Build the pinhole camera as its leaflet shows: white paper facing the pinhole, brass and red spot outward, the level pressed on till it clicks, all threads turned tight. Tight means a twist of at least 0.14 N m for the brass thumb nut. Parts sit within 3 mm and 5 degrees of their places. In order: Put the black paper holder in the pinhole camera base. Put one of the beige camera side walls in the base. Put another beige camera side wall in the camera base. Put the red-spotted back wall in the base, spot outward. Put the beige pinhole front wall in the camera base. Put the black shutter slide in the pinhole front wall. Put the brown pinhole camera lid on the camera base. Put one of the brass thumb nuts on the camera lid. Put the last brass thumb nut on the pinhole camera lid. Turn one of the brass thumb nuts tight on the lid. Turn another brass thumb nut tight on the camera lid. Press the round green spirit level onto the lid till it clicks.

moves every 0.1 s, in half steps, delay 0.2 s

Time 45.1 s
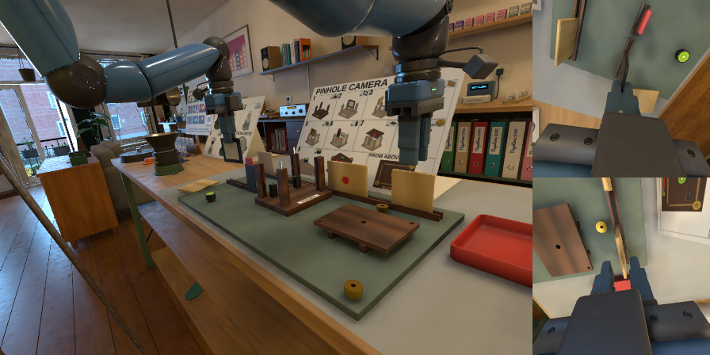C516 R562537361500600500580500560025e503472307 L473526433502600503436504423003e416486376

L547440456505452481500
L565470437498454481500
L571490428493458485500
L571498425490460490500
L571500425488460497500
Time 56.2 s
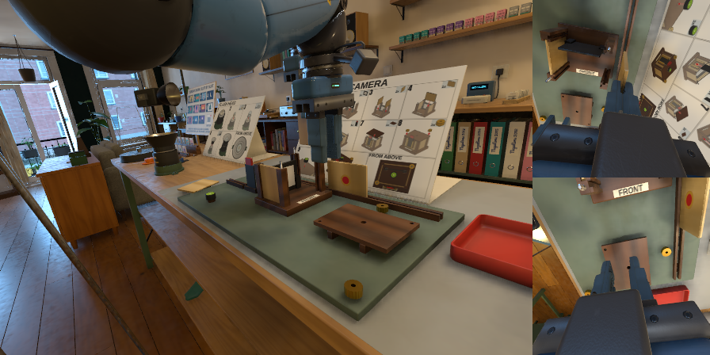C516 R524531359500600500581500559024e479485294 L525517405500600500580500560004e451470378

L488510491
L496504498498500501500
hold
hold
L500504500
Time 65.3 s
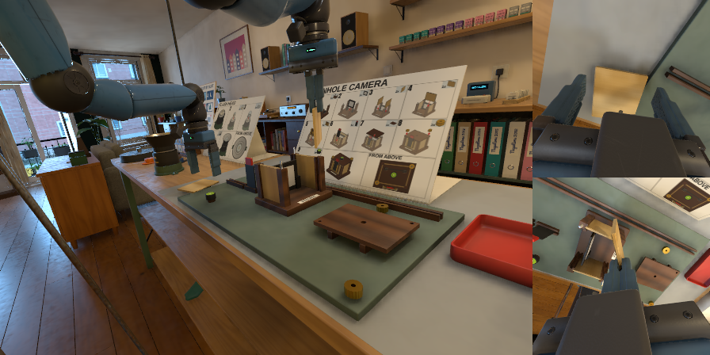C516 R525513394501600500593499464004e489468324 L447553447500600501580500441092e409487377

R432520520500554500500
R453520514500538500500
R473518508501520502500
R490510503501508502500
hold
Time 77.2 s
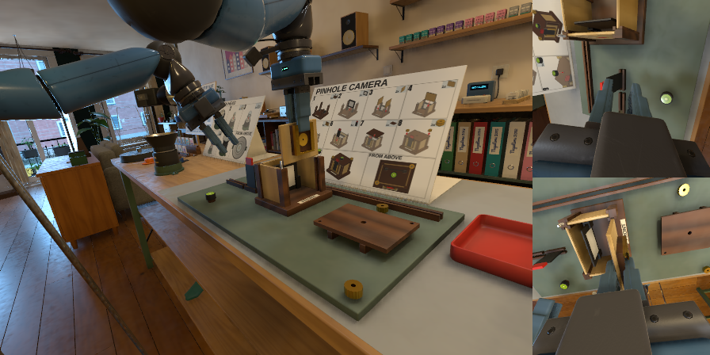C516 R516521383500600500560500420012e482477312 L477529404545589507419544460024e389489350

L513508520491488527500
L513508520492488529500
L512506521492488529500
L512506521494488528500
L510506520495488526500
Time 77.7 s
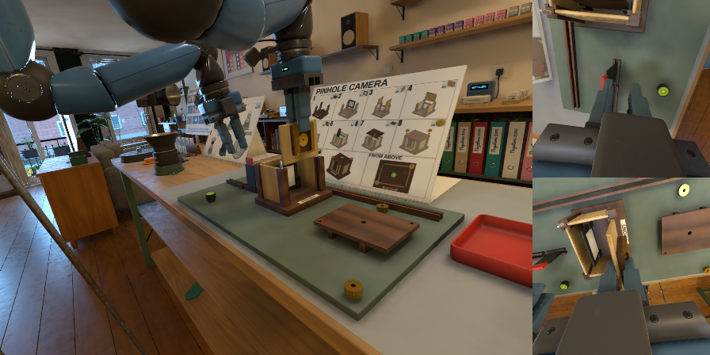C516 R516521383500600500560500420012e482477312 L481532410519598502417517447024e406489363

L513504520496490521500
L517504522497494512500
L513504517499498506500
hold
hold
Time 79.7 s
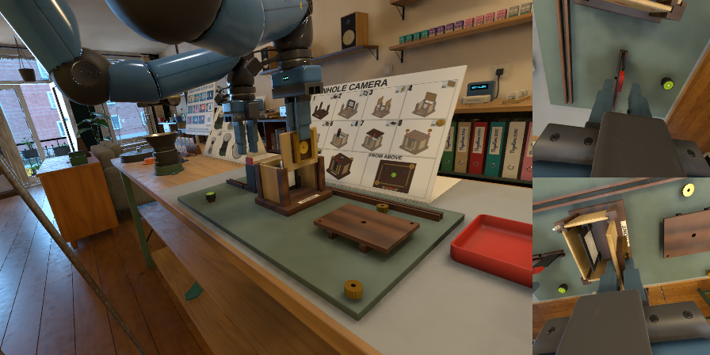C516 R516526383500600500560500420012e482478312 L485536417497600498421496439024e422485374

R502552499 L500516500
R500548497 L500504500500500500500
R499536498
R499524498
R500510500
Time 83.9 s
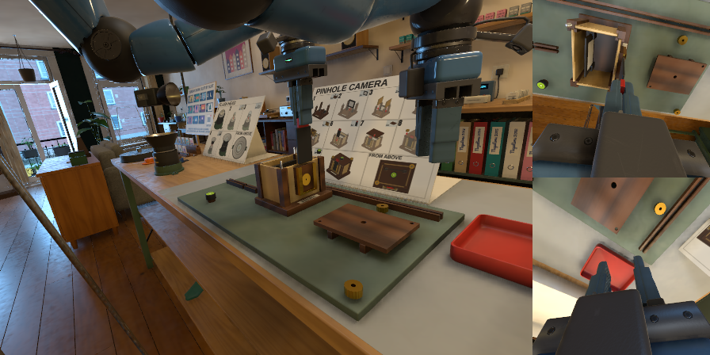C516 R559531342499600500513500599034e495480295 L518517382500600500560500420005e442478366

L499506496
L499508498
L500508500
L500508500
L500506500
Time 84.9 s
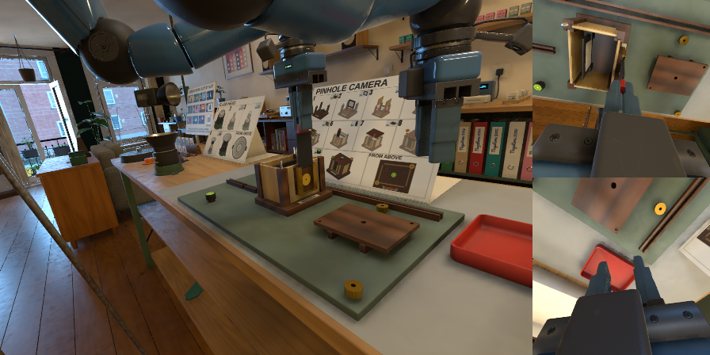C516 R559531342499600500514500599034e495480295 L518520381500600500560500420005e441478366

L500518500
L500534500
L500544500500500497500
L500546500
L500538500
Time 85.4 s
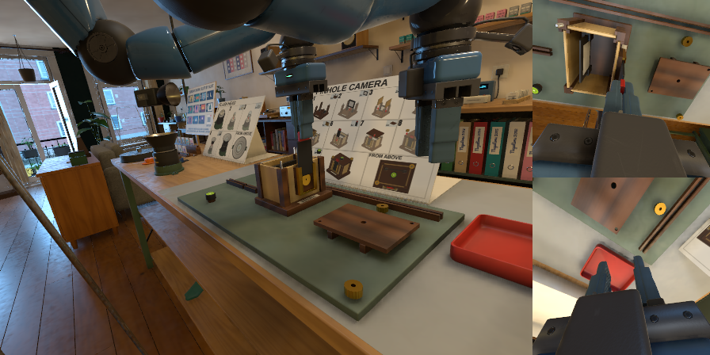C516 R559531342499600500514500599034e495480295 L518525381500600500560500420005e440479366

L500526500
L500512500
hold
hold
L500502500500500500529
hold
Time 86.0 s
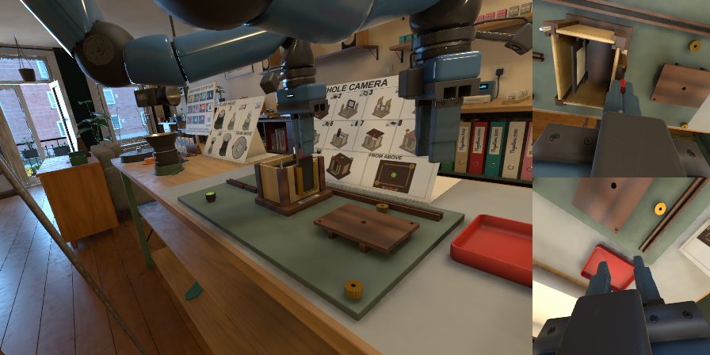C516 R558531342499600500514500599034e495480295 L518533381501600500560499420005e439479366

hold
hold
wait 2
L499498498
hold
R497508500 L499488498
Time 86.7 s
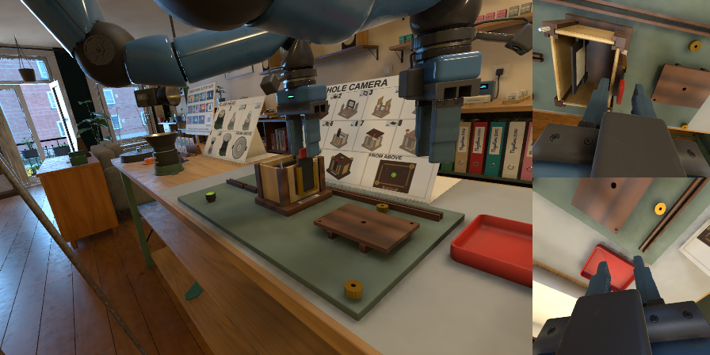C516 R559531342499600500514500599034e495480295 L518533381501600500560499420034e439479366

R496524498 L499468498
R492540496501500504500 L498460478500512500500
R491556495502500506500 L494468446500530497500
R489562493501500504500 L490492425500544497500
R489560493501500504500 L490524419500552497500
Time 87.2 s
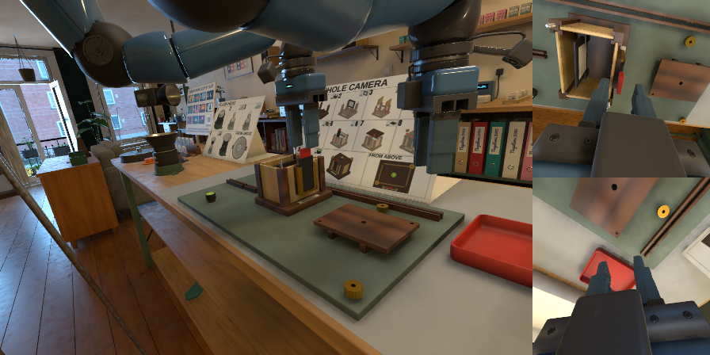C516 R558536342498600500514500599034e494481294 L518527379501600500557499418034e439479365

R492550496501500504500 L492556428502554496500
R496536498501500504500 L493576445502554496500
R497522500 L494582456501550494500
L495578464499544496500
L495566471500532497500
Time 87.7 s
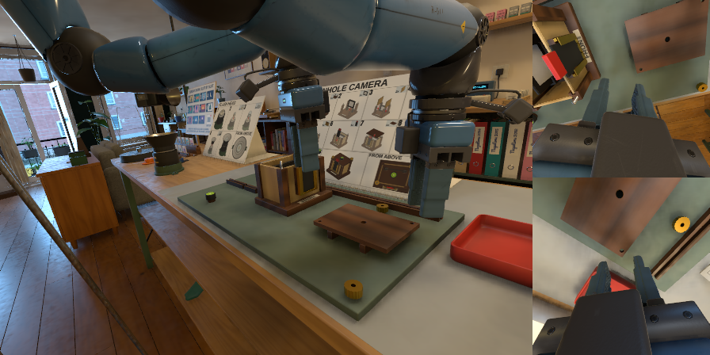C516 R555551340493600501514500599034e495480294 L515537360504600500512500401034e433482358

L497546477500518497500
L497526487
L499510496
L500500500500500500500
hold
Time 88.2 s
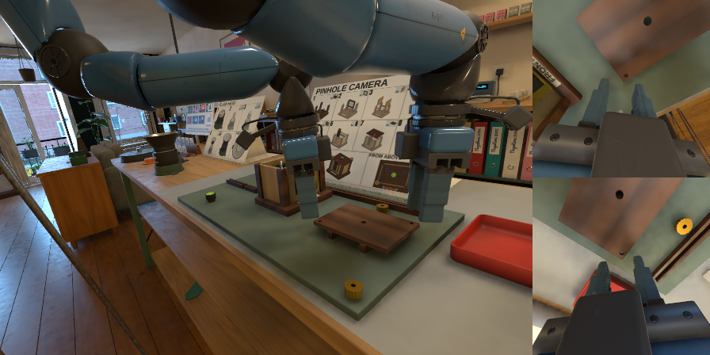C516 R555552340493600501514500599034e495480294 L514552353507600499487500401034e431483356

hold
L500500500
R499502498 L500502500
R497510500 L502510499
R497520502 L503520498
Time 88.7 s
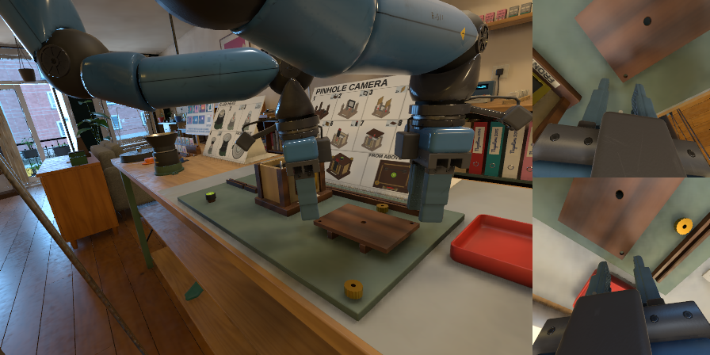C516 R555552340493600501514500599034e495480294 L514553353507600499487500401034e431483356

R497526502 L505524496
R497526502 L503524498
R496520501 L503518498
R497514500 L504512499
R496506501 L504506499
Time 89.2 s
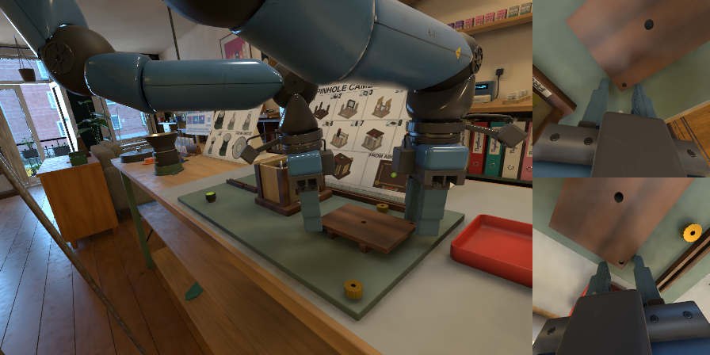C516 R554558341493600500514500599034e496480295 L515558352506600499487500401034e433482356

R494500502 L506502498
R493500501 L506498498
R491500502 L506498498
L508498497
hold
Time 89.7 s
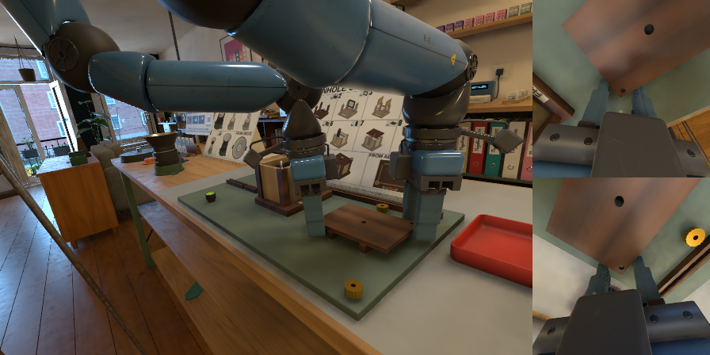C516 R554560341494600501514500599035e495480295 L516560352506600499487500401035e435481356

R492502503501500502500
hold
R493500501 L506496498500502497500
R490488497501508502500 L508484501500508497500
R489474493501516502500 L509470505499516498500
R487472487500524503500 L511466511498526497500
R485474484500530503500 L514470515498532497500
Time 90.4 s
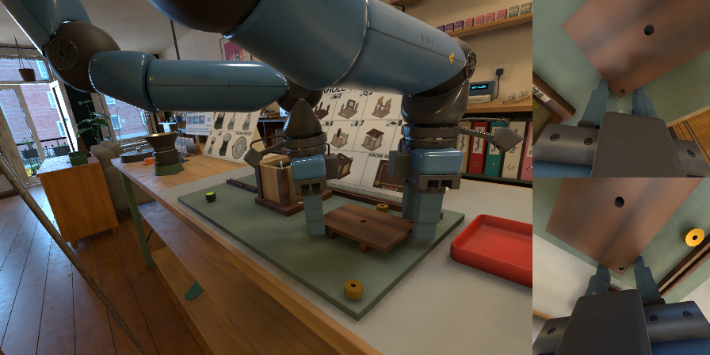C516 R553558341494600501515500599035e494481294 L516559352506600500485501401035e435481356

R484478482501534502500 L517474515499534498500
R483478485501536502500 L518474517499536498500
R482478486500534503500 L519474515499536498500
R482476486502534503500 L520472513500534497500
R480476487502536503500 L521472511499534498500
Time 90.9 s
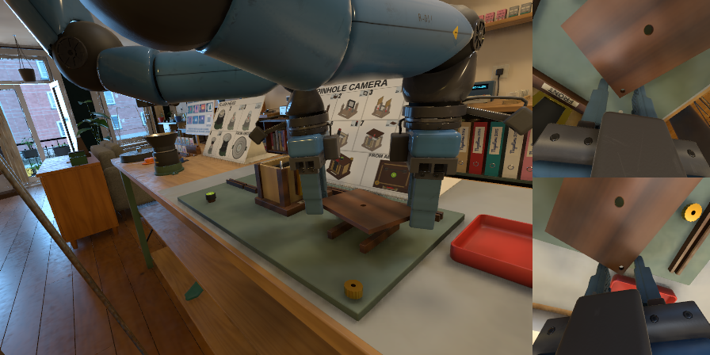C516 R551551336495600502542500591035e488484289 L519552357505600497458500409035e437481358

R479478489501536502500 L520474510498536497500
R477476490501534502500 L520474510498536497500
R478476492501534502500 L521474507499534498500
R479476493501534502500 L522474506499536498500
R478476494501534502500 L522474506499536498500
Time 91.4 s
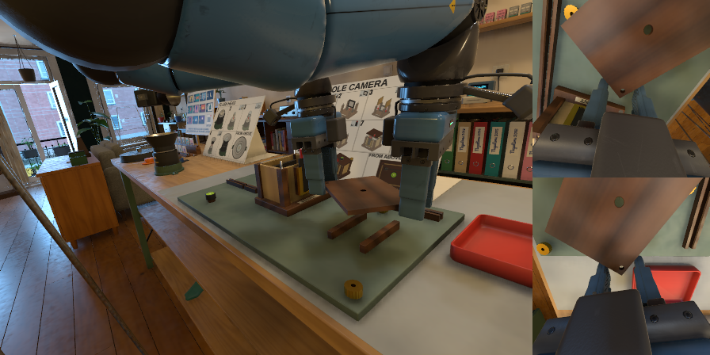C516 R547545331496600504569500572035e482486284 L523545362504600496431500428035e441479360

R476476496501536502500 L522474503499536498500
R476476498501534502500 L522474503499534498500
R477476500501534502500 L523476500497534500500
R477476500503534500500 L523476500497536500500
R477474503503534500500 L523474497499536498500
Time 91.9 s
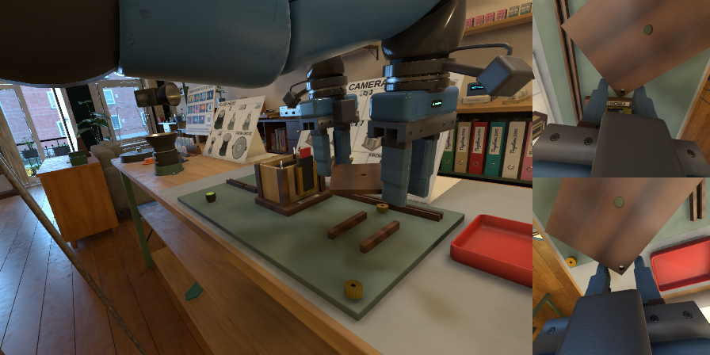C516 R541539328498600505589500546035e476488281 L529538365503600495411500454035e447475362

R477474503501534502500 L522476496499534498500
R478474504503534500500 L521476494497536500500
R476476506503534500500 L519476493498536501500
R476474511503534500500 L519476495498534501500
R475476520503534500500 L514478502497534500500
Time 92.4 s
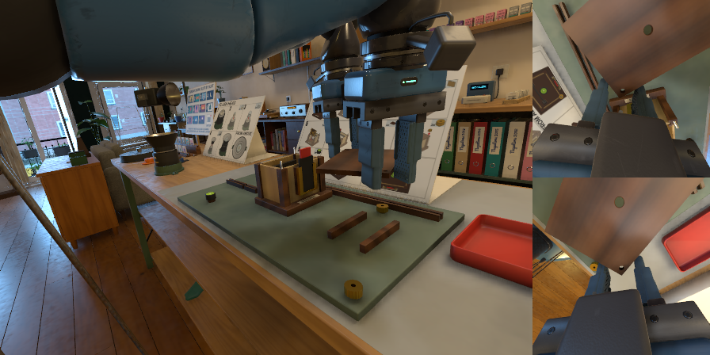C516 R535532327500600506599500516035e472489278 L535532366501600494401500485035e455469363

R466480541503528500500 L497482522497530500500
R458484563503522500500 L479486544498522501500
R456488574 L465492560498512501500
R459494577 L459498565
R462496578 L457502566
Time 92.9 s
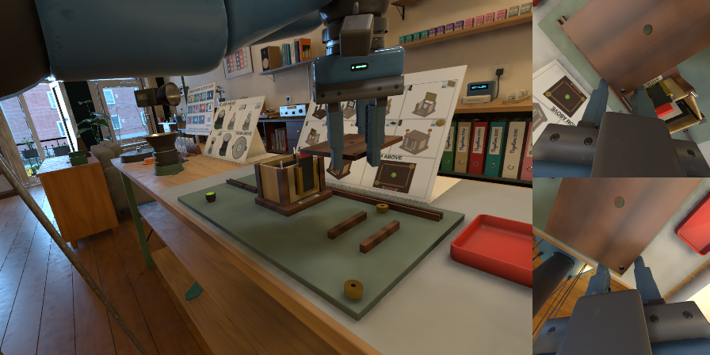C516 R526527335501600506599500488035e469489278 L537526372499600494401500512035e458467365

R463496577503502500500 L456502564
R464498574 L458502563
R465498573 L458502563
R465498573 L458502560
R464498571 L458502560
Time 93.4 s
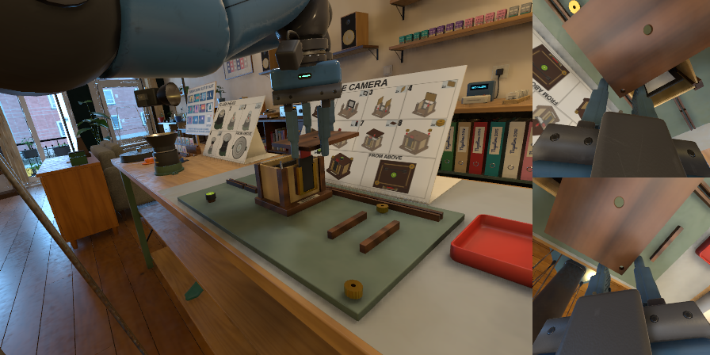C516 R515527354501600506599500486035e472488286 L526526391499600494401500514035e450472373

R465498570 L460502559
R470500566 L463506554
R481510547 L474516535
R492522526 L485528514
R500524510 L494530499
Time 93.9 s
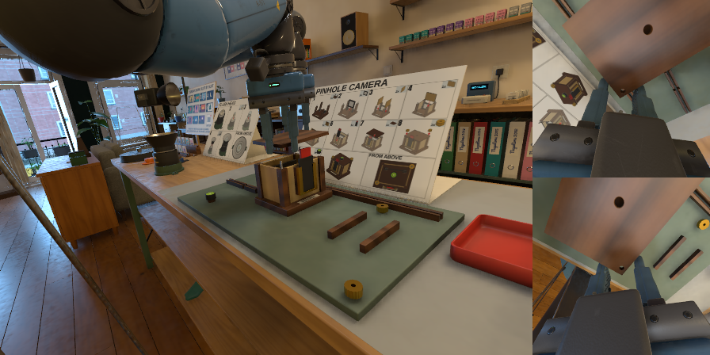C516 R505528372501600506599500486035e474485296 L516526409499600494401500514035e444474379

R506522501 L498528491
R506512501 L498516491
R504502505502500499500 L497506492
hold
hold
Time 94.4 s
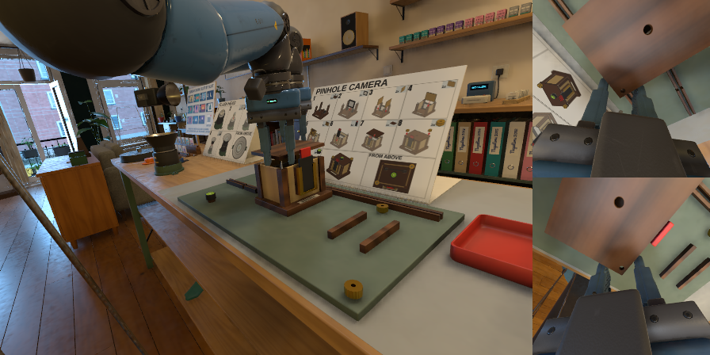C516 R504534374500600506599500486035e473485297 L516533410499600494401500514035e444474380

R502496506500500500500 L495506496494500502500
R502498506497500500500 L494512495491500502500
R502502506497500500500 L496512495494502502500
R502504506 L496510495497502502500
R502506506 L495510494
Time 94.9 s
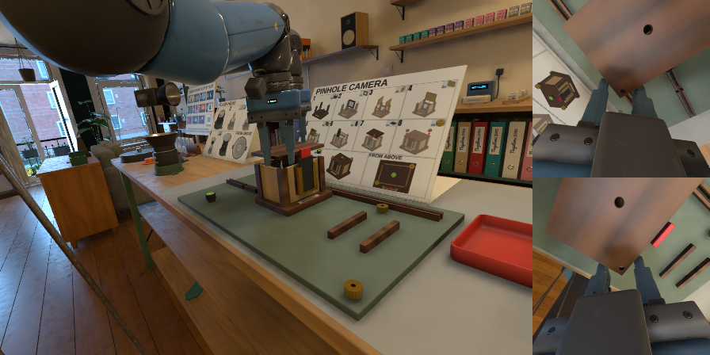C516 R504534374500600504599500487035e474485298 L515534411499600492401500513035e444473380

R502506506 L495510494
hold
hold
hold
R502504506 L495508494
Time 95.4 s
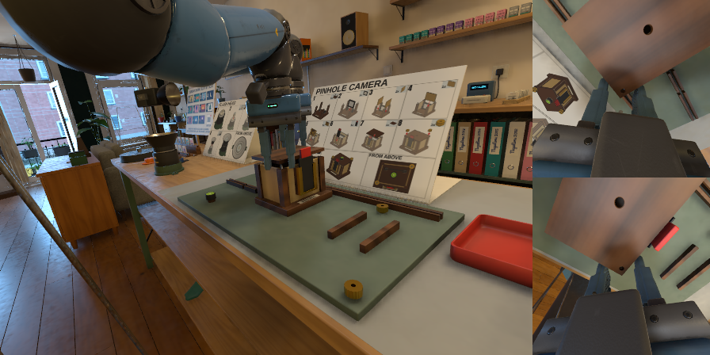C516 R504536374500600503599500487036e474485298 L515536411499600491401500514035e445473381

R502510506 L495514494
R501510504 L495516494
R502508506 L495514494
R502506506 L496510495
hold
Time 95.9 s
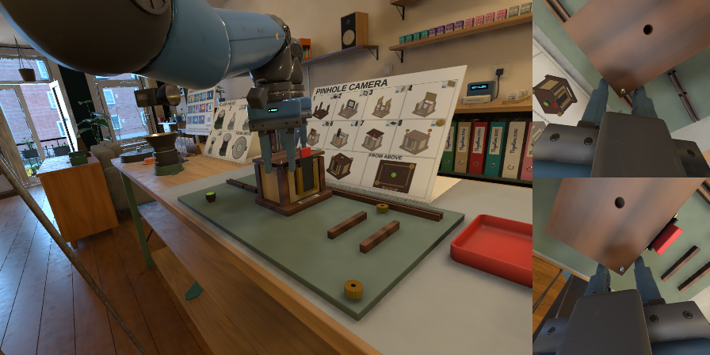C516 R504538374500600503599500487036e474485298 L515538411498600491401500514035e445473381

hold
R502498506503502500508 L495502494498500501508
hold
R504498505502500499500
R501500502 L498502497
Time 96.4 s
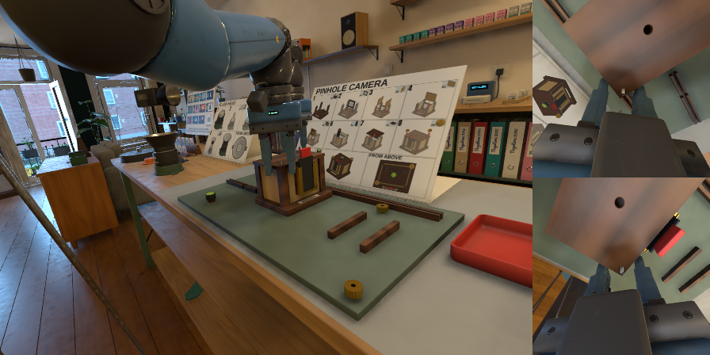C516 R504539374500600503599501486036e474485298 L515539411499600491401500514035e445473381

R500496500
R500476497
R505454494500504500500 L498496501
R530440490500518500500 L498478501
R557438486498530501500 L499460498500496500500
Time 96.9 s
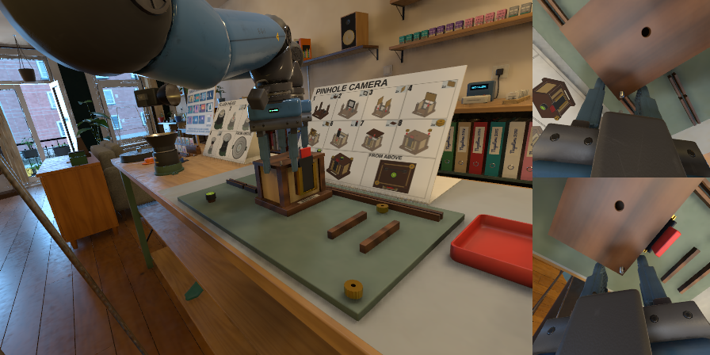C516 R504537374500600504599500486044e474485298 L515540410498600490401499514043e445473381

R582460482498536501500 L497452482501476502500
R598490480498538501500 L491452462504454505500
R598520477496540501500 L487456447505442506500
R591546477497542500500 L483464439504436505500
R579568482499540498500 L482474438504434505500
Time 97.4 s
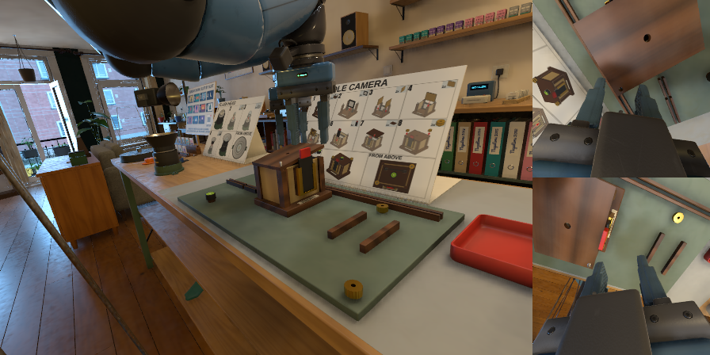C516 R522525370500600503592501460044e481482301 L514530407499600491400498495043e442475378

R567580486499538498500 L483482435504436505500
R559584488497536500500 L483492432504436505500
R554578488499532498500 L482498431502434503500
R541560491502520499500 L482502431504434502500
R526540495502510499500 L482504431504434502500
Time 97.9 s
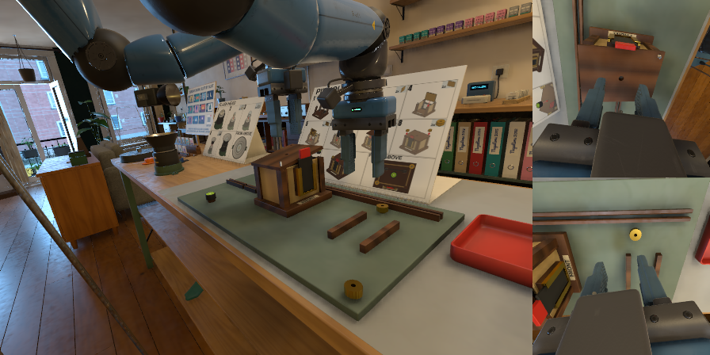C516 R543544365499600500570500429044e492478305 L509523389499600495422496438043e435481369

R510520497 L480508432504436502500
R502504499 L481516436504436502500
L483524442503438500500
L485528448502446499500
R500500500 L488526459500464500500
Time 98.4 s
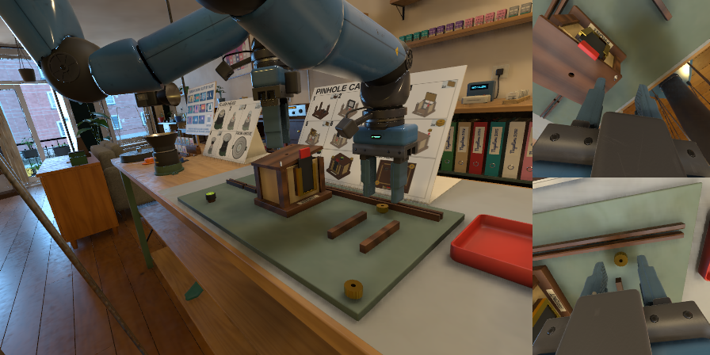C516 R550554364500600500563500422044e497475307 L504525370499600499473499404043e427485361

L491520469500484500500
L497510482500494500500
hold
hold
hold
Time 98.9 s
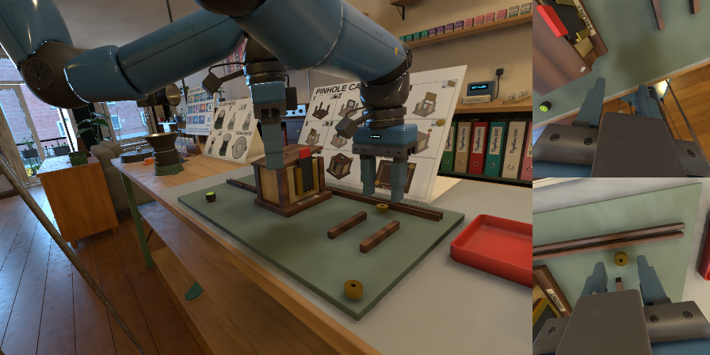C516 R550554364500600500563500422044e497475307 L501531360500600500503500400043e423486358

R500500500500500500489
hold
hold
hold
hold
hold
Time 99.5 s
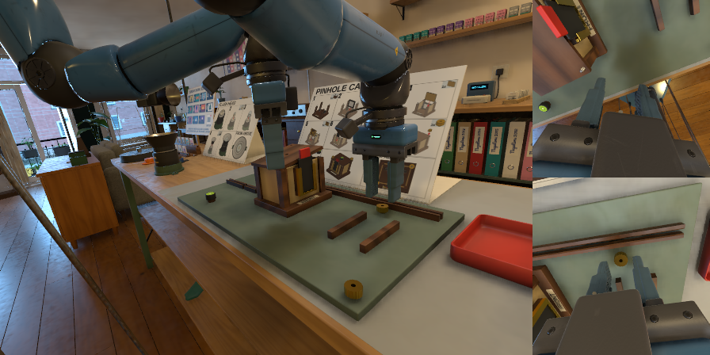C516 R550554364500600500563500422033e497475307 L501531360500600500503500400043e423486358

R498508501
R498522501
R501530502
R501530502
R500520500
hold
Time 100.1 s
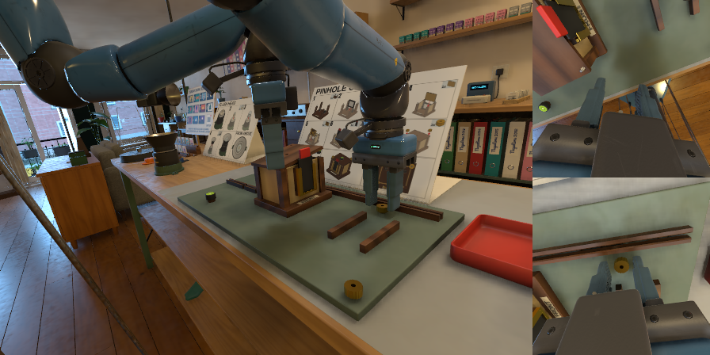C516 R550559364500600500563500422033e498474309 L501531360500600500502500400043e423486358

R500500500500500500500
hold
hold
R500498500500500500468 L500500500500500500489
hold
hold
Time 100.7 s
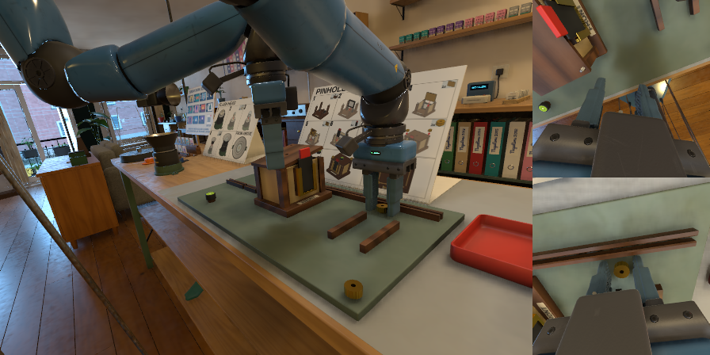C516 R550561364500600500563500422033e499473310 L501531360500600500502500400043e423486358

hold
hold
hold
R499492493500498500500
R501476482500492500500
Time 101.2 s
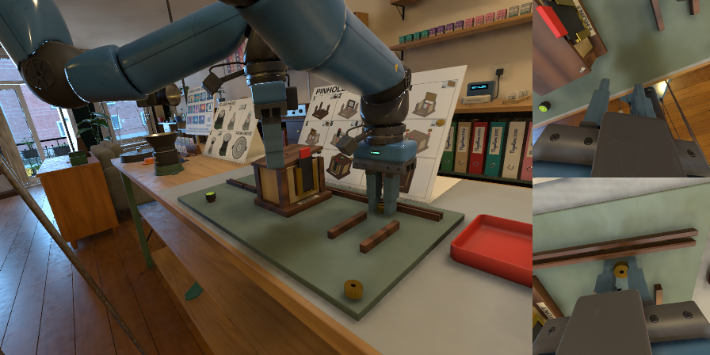C516 R550561364500600500563500422020e499473310 L502531360500600500502500400032e423486358

R501464456500482500500
R501458429500472500500
R500458409500464500500 L503504488500502500500
R501456403498460501500 L510512470500508500500
R503456402498460501500 L518524448500514500500
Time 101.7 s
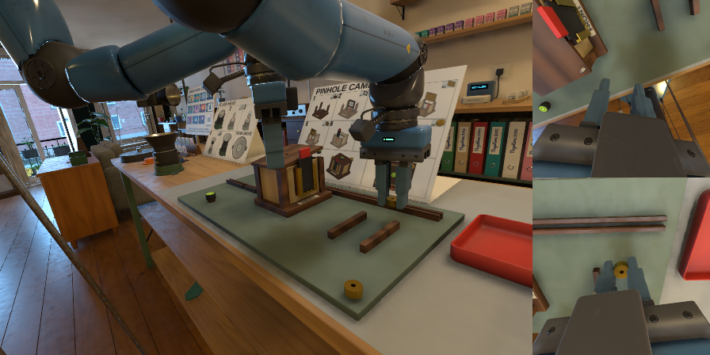C516 R550552352500600501575500434020e493479300 L502531360500600500502500400032e423486358

R503456402498460501500 L528534428500516500500
R503456402498460501500 L533538419500520500500
R503456402497460500500 L534540413500522500500
R501456400499458498500 L534542410499522498500
R501454400500458500500 L534542410499522498500
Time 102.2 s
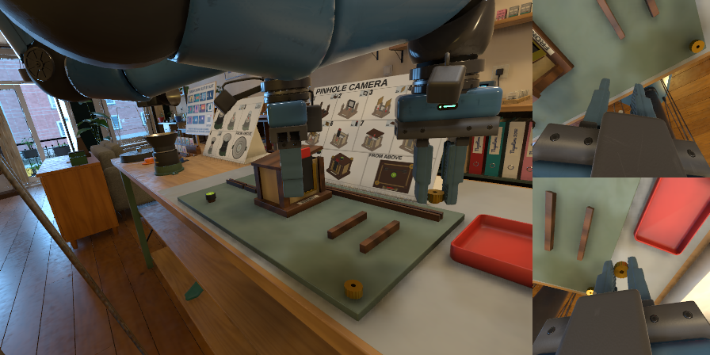C516 R551540325500600500594500467020e484486285 L508540342499600501487500401032e429484354

R501456403498460501500 L533540411499520498500
R503458409498464501500 L532536417499520498500
R502466425498472501500 L527530431499516498500
R503476445497484500500 L520520454
R500486467497492500500 L510510477499502498500
